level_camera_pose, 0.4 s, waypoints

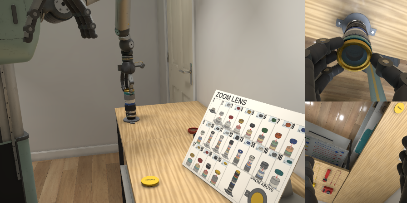R -215 15 752, 0 100 0, 77 0 64, 126, tips 0 -75 145, 23 74 147, 0 74 147, -23 74 147. L -140 336 1652, -1 100 1, 35 1 -94, 47, tips 0 30 144, 23 -26 146, 0 -35 147, -23 -26 146. Base. Camera 1363, -1 24 97, 100 5 0
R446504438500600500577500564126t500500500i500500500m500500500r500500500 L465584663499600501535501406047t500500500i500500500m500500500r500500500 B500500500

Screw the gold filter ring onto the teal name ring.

L465587663499600501535501406032t500481494i500508499m500519496r500506499
